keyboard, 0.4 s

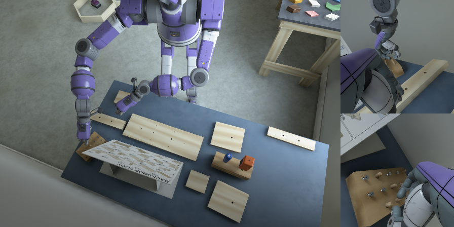R -547 1137 384, -26 97 1, -4 0 -100, 7, tips 17 31 107, 18 63 108, 6 43 75, -10 40 66. L -377 1117 533, -45 89 -6, 66 37 65, 0, tips 21 -44 80, 18 -48 125, 6 -44 75, -10 -40 66. Base. Camera 1194, -7 91 41, 100 8 0

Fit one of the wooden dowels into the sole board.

R> f17 w1
